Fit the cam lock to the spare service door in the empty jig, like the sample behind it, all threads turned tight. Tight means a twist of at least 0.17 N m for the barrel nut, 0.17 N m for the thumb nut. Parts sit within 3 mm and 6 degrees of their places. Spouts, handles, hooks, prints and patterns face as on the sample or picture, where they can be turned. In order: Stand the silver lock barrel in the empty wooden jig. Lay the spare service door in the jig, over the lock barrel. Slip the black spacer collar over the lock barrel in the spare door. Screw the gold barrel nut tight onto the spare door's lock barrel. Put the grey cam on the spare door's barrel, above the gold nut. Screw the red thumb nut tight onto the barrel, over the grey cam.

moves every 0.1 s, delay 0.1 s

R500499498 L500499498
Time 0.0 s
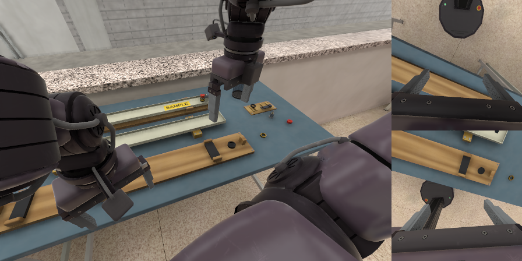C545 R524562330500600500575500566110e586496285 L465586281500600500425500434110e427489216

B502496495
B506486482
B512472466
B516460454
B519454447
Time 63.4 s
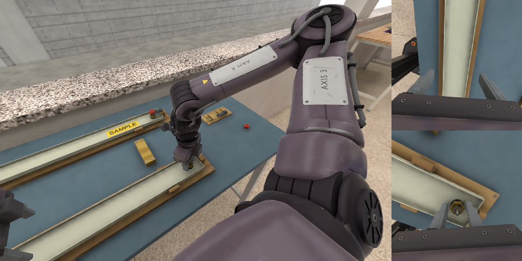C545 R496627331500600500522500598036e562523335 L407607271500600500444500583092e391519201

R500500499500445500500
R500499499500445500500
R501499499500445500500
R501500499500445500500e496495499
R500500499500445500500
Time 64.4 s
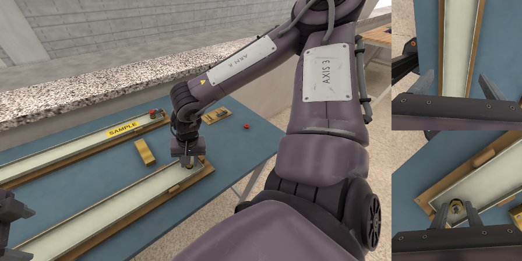C545 R496627331500600500404500471036e558514331 L407608271500600500444500583092e391520201

R501500499500445500500e500505503
R501499499500445500500
R501499499500445500500e498501501
R500500499500445500500e500503503
R500500499500445500500
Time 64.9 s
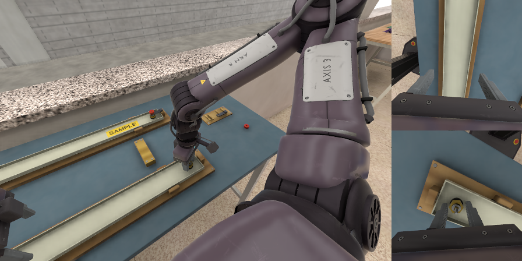C545 R496627331500600500477500403036e558515331 L407607271500600500444500583092e391519201

R501499499500445500500e498501501
R501499499500445500500
R501500499500446501500e497498499
R500499499500455500500e499502502
R500499499500468500500e501507504
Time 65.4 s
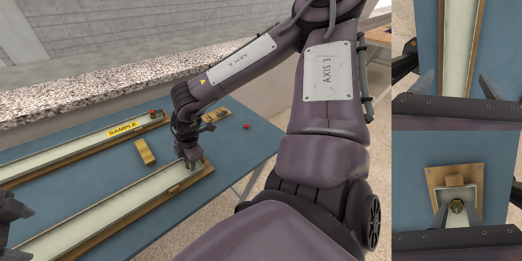C545 R496627331500600500565500424036e558514331 L407607271500600500444500583092e391519201

R501500499500483500500
hold
R501499499500499500500
R500499499500500500464
hold
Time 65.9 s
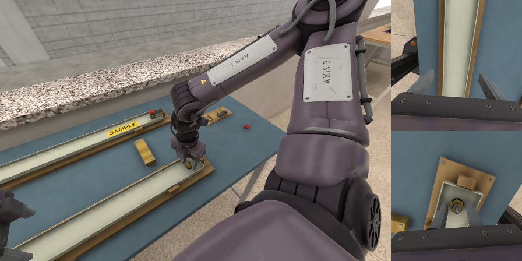C545 R496627331500600500585500447036e558516332 L407607271500600500444500583092e391519201

hold
hold
hold
hold
R500500500
R500504499
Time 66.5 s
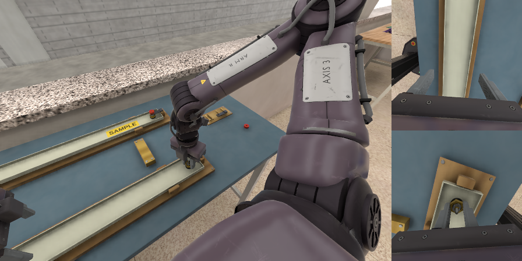C545 R496627331500600500585500447024e558516332 L407607271500600500444500583092e391519201

R500509499500504500500
R500510500500522500500
R500510500500542501500
R500510500500552501500e503515508
R501510499499553500500e502515508
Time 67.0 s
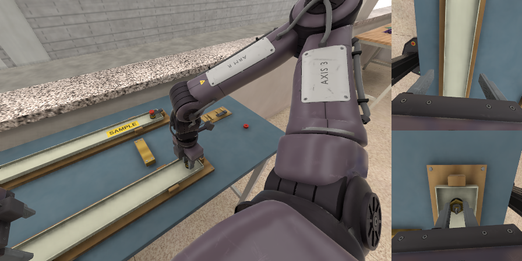C545 R495628332500600501546500411024e558519334 L407608272500600500444500583092e391520202

R501510499499554501500e502513506
R501510499500554501500e501511505
R501510499500554500500e500512506
R501510498499554500500e500513506
R501510498499554500500e500512506
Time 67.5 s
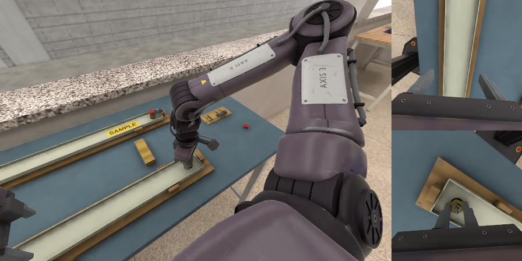C545 R495628333500600500450500414024e561523336 L407607272500600500444500583092e391520202

R501509498500553500500e499510505
R500509498500554500500e499510505
R500509497499554501500
R500510497499554501500
R500510497499553501500
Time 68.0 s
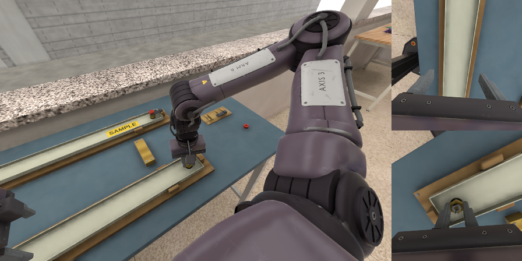C545 R496628332500600501400500496024e562526337 L407607272500600500444500583092e391520202

R500509497499553500500e495501502
R499509497499554500500
R499509497499554500500
R499509497500554501500e497504502
R499509498500554501500e497501501
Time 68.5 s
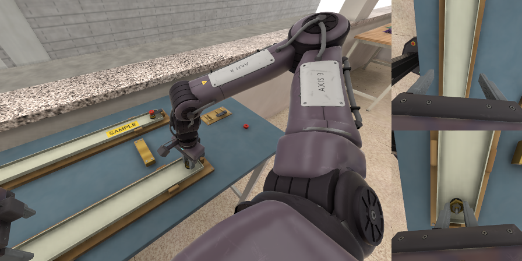C545 R496628332501600501443500582024e561526337 L407608272500600500444500583092e391520202

R498509498499554501500
R498509498499554501500
R498509498500553501500
R498509499500553501500e496500501
R498509499500554501500
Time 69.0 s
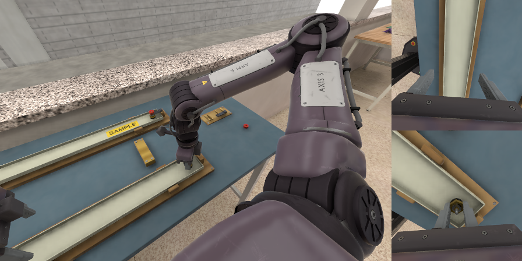C545 R496628332501600500539499592024e561526337 L407607272500600500444500583092e391520202

R498509499500554501500
R498509499499550501500
R499509499499531501500
R499509499500512501500
hold
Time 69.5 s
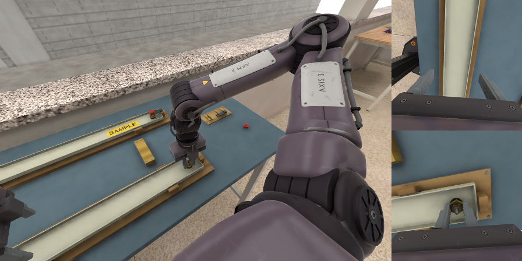C545 R496628332500600500588500547024e562527337 L407607272500600500444500583092e391520202

hold
R499504500500500500512
R499499499
R499498499
R499498499500496501500
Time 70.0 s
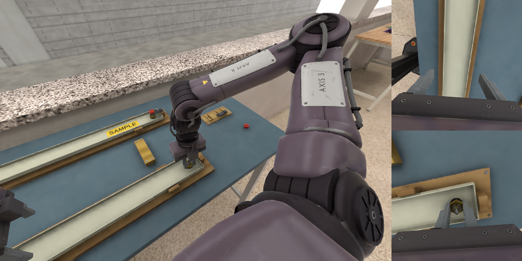C545 R496628331501600500589499546024e562527336 L407607271500600500444500583092e391519201

R499498499500477501500
R501499498500456500500
R501500498500446500500e496496500
R501500499500445500500
R501500500500445500500
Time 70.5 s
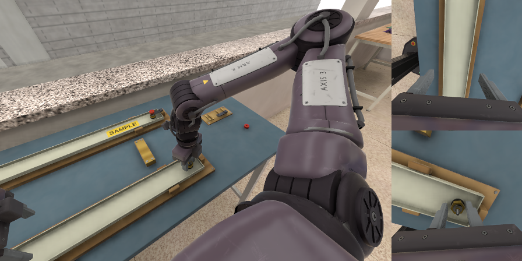C545 R496627331500600500542500591036e563525336 L407607271500600500444500583092e391519201

R500500499500445500500
R500500498500445500500
R500499498500445501500e497494498
R501499499500445500500
R501500499500445500500
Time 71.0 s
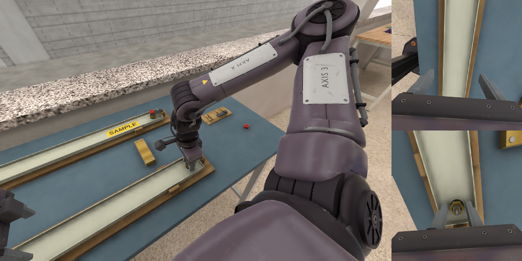C545 R496627331500600500434500575036e561521334 L407607271500600500444500583092e391519201

R501500500500445500500e496495499
R500499499500445501500
R500499499500445501500
R501499499501445500500
R501500499501445500500
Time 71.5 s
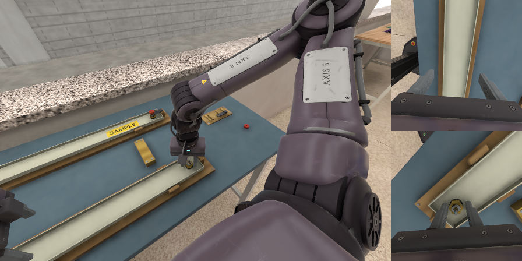C545 R496627331500600500402500481036e559517332 L407607271500600500444500583092e391520201

R500500499500445500500
R500499499500445500500e498502501
R500499499500445500500
R501500499500445500500e497498500
R501499499500445500500e500503503
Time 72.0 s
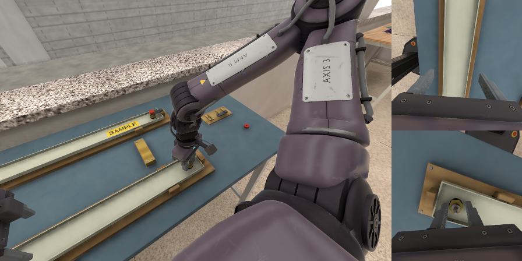C545 R496627331500600500467500406036e557514331 L407607271500600500444500583092e391519201

R501500499500444500500
R501500499500444500500e496497499
R500499499500445500500e500503502
R500499499500447500500
R501500499500456500500e497498500
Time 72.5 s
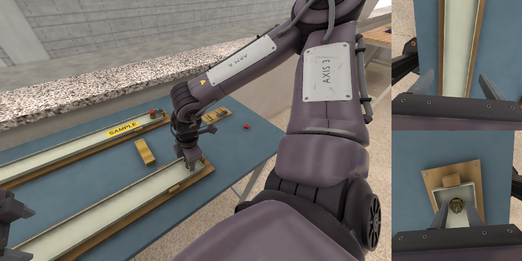C545 R496627331500600500564500423036e558515331 L407607271500600500444500583092e391520201

R501499499500468500500
R501499499500482500500
hold
R500500499
R500500499500501500464
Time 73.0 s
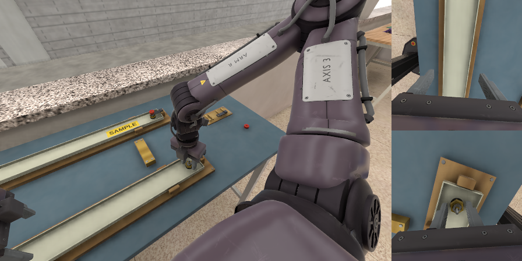C545 R496628331500600500585500447036e557514331 L407607271500600500444500583092e391520201

hold
hold
hold
hold
hold
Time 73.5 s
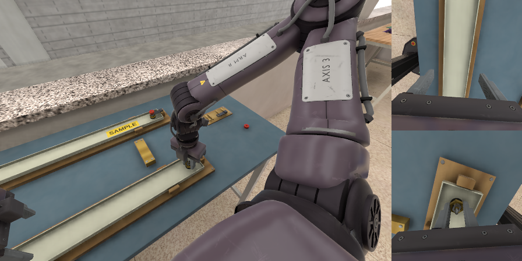C545 R496628331500600500584500446024e557514331 L407607271500600500444500583092e391520201

hold
R500504499
R500509499500503500500
R500510499500523500500
R500510500500544501500
R500510500499553501500
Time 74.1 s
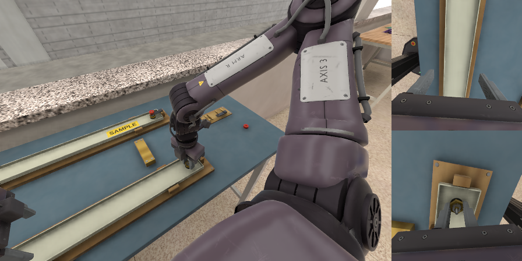C545 R496628332500600501562500422024e557516333 L407608272500600500444500583092e391520202

R501510499499555501500e503516508
R501509499500555500500e503516508
R501509499500551500500
R501509499500532501500
R501509498500512501500
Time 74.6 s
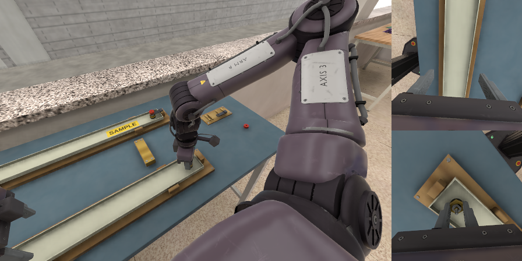C545 R496628332500600500482500402024e559520334 L407607272500600500444500583092e391520202

hold
hold
R501509498499523500500
R501509498499546500500
R501509498500554500500
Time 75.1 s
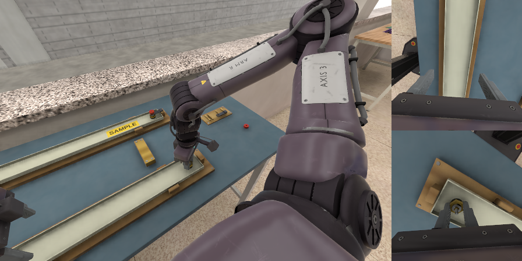C545 R496628332500600500447500415024e560521335 L407607272500600500444500583092e391520202

R500509498500555500500e500513507
R500509498500556500500
R500509498500552500500
R500509498500533500500
hold
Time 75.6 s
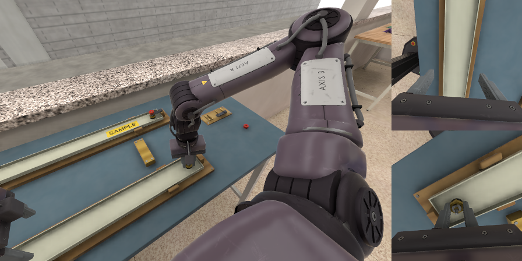C545 R496628332500600500401500488024e561525336 L407607272500600500444500583092e391520202

hold
hold
R499509497499524501500
R499509497499547501500
R499509497500555500500
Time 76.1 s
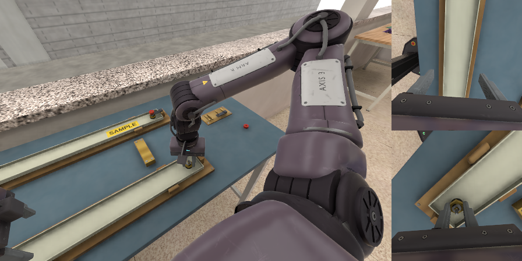C545 R496628332500600500403500523024e562526336 L407607272500600500444500583092e391520202

R499509497500555500500e495501502
R499509498500556500500
R499509498500552500500
R498509498500533500500
R498509498500513500500
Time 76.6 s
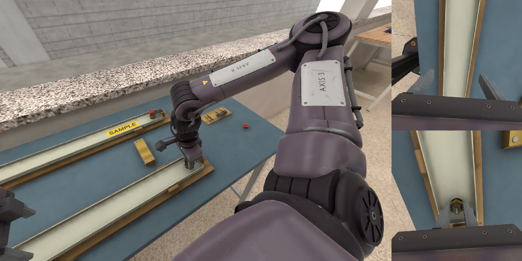C545 R496628332500600500456500590024e561526337 L407607272500600500444500583092e391520202

hold
hold
R498509498500521501500
R498509498500542501500e497502502
R498509498499550501500e496500501
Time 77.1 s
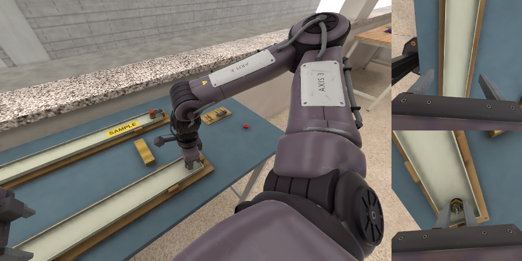C545 R496628332500600500487500599024e561526337 L407607272500600500444500583092e390520202

R498509499500551500500e497504503
R498509499500552500500
R498509499500552500500
R498509499500551500500
R498509499500548500500
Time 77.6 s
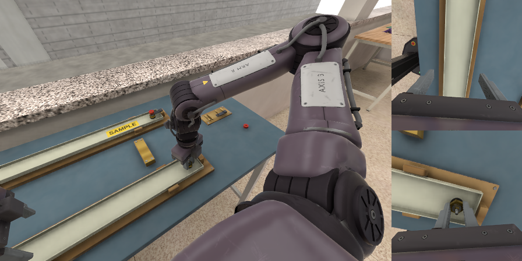C545 R496628332500600500573500569024e562528337 L407607272500600500444500583092e391520202

R498509500500531500500
hold
R499509500
hold
R499508500500501501512
R499504500
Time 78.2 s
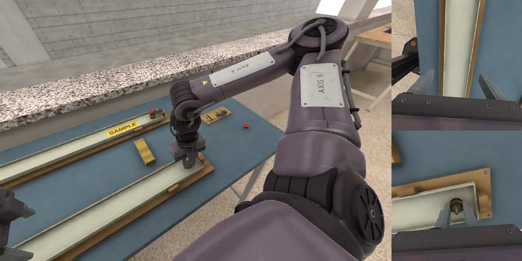C545 R496628332501600500588500547024e563529338 L407607272500600500444500583092e391520202

R499499500
R500498499500500500500
R501498498500496500500
R501499497500477500500e499501502
R501499498500456501500
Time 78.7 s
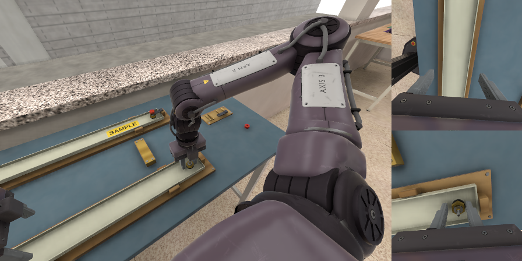C545 R496627331500600500585500552036e564528336 L408607271500600500444500583092e392519200

R501500499500447501500
R500500499501445500500
R500500499501445500500
R500499499500445500500
R501499499500445500500e495495499
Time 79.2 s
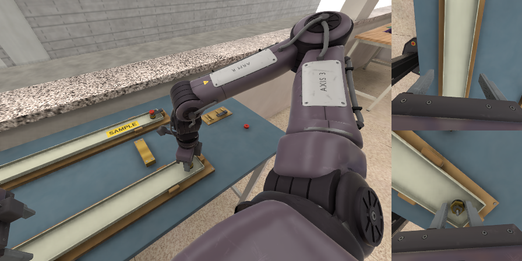C545 R496628331500600500502500600036e563525335 L407607271500600500444500583092e391519201

R501499499500445500500
R501500499500445500500
R500500499500445500500
R500500499501445500500e495496499
R500499499501445500500
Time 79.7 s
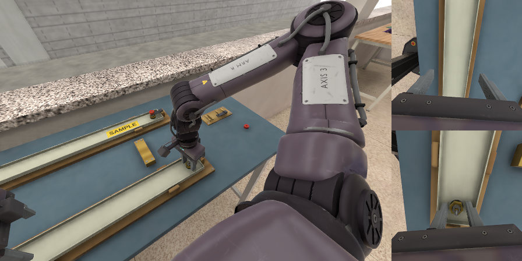C545 R496628331500600500414500552036e561522334 L407608271500600500444500583092e391520201

R501499499500445500500
R501499499500445500500
R501500499500445500500
R500500499500445500500
R500499499500445500500
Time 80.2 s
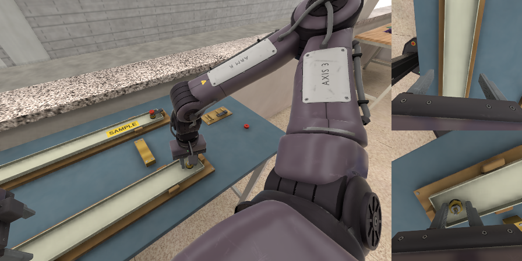C545 R496628331500600500412500452036e558517332 L407607271500600500444500583092e391520201

R500499499500445500500e495494498
R501500499500445500500e499501501
R501500499500445500500e500503502
R501499499500444500500
R501499499500445500500e498500500
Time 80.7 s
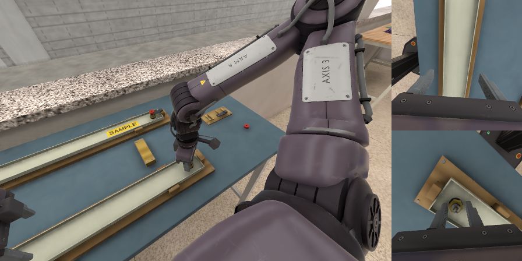C545 R496628331500600500498500400036e558515331 L407607271500600500444500583092e391519201

R500500499500445500500e500503502
R500500499499447500500
R501499499500456500500e496497500
R501499499500467500500e501505504
R500500499500482500500
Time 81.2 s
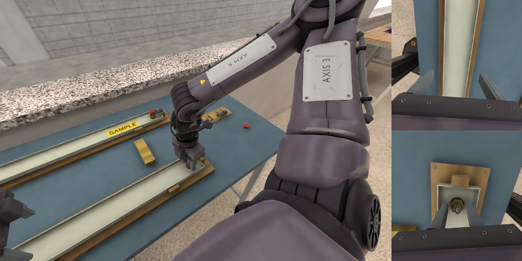C545 R496628331500600500579500438036e558516332 L407607271500600500444500583092e391520201

hold
R500499499
R501499499500500500464
hold
hold
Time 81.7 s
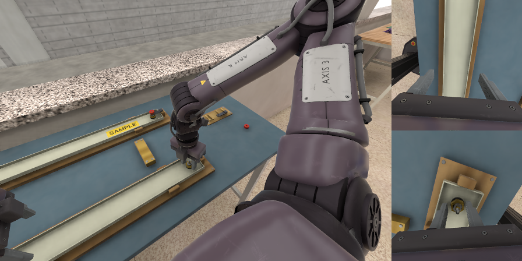C545 R496628332500600500585500447031e558516332 L407608271500600500444500583092e391520201

hold
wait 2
R500500499
R500505499
R500509499500504500500
R500510499500523500500
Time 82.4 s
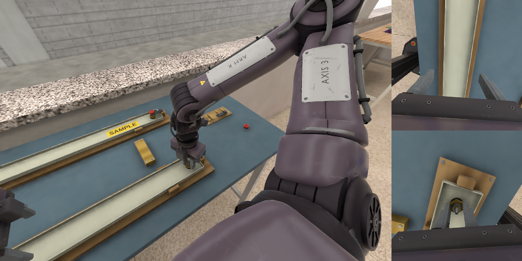C545 R496628332500600500584500446024e558516332 L407608271500600500444500583092e391520201

R500510499500544501500e502514507
R500510499499553501500e504517508
R501510499499555501500e502515507
R501509499499555500500e501513506
R501509499500551500500
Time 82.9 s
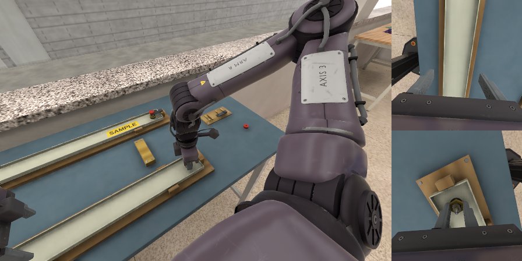C545 R495628332500600500506500400024e560521335 L407608272500600500444500583092e391520202

R501509498500532500500
R501509498500512501500
hold
hold
R501509498499523500500
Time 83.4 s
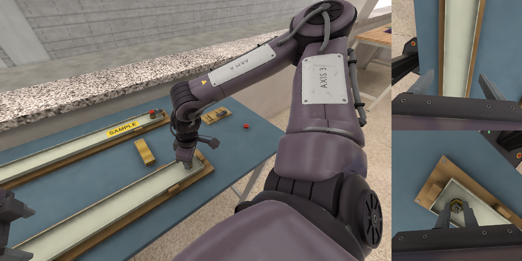C545 R495628332500600501477501403024e560522335 L407607272500600500444500583092e391520202

R501509498499546500500
R501509498500554500500e499512506
R501509498500555500500
R500509497499555500500
R500509497500552500500
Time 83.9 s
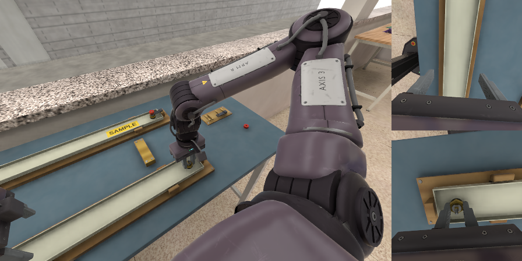C545 R496628332500600500408500462024e561526336 L407607272500600500444500583092e391520202

R500509497500533500500
hold
hold
hold
R500509497499523501500
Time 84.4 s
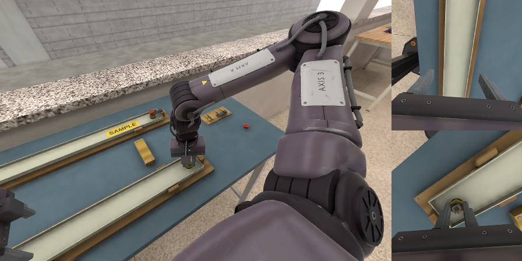C545 R496628332500600501401501490024e561526337 L407607272500600500444500583092e391520202

R500509497499546501500e497501501
R499509497499555500500e494501502
R499509497500556500500e497507504
R499509497500556500500e497507504
R498509497500552500500e494500502
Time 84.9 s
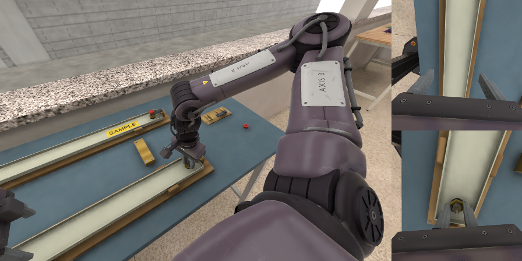C545 R496628332500600500434500575024e562527337 L407607272500600500444500583092e391520202

R498509498500533500500e493498501
R498509498e495500502
Re496503503
hold
hold
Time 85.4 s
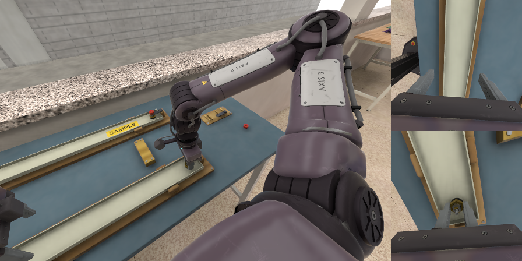C545 R496628332501600501457500590024e561526337 L407607272500600500444500583092e391520202

R498506498
R498504498499504501500
R498503498499515501500
R498503498500524501500
R498503498500518501500
hold
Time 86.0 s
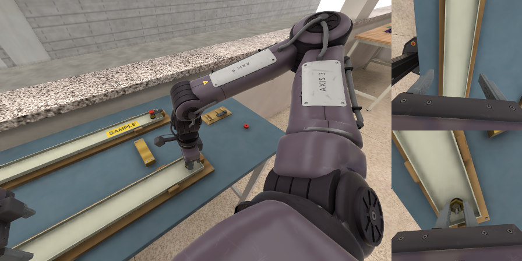C545 R496628332500600500477500597024e562526336 L407607271500600500444500583092e391520201

hold
R499501499500502500513
R500500499
hold
R500499499500501501500
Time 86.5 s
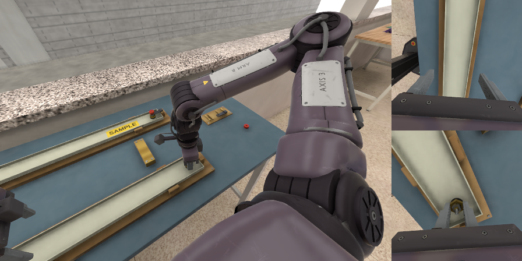C545 R497628332501600500480500598024e563526336 L407607271500600500444500583092e391520201

hold
R501500498
hold
hold
hold
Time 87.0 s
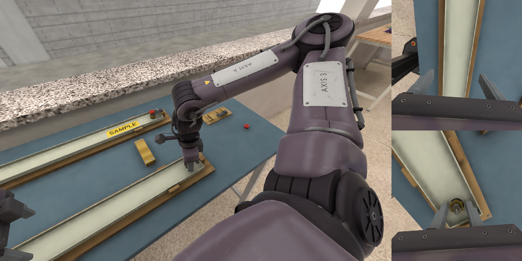C545 R497628331500600500481500598037e564527336 L407607271500600500444500583092e391520201

hold
R501490499
R501479500500500500491
R504473507
R508474515500499500500e510491491
R513482526500498499500e510492492
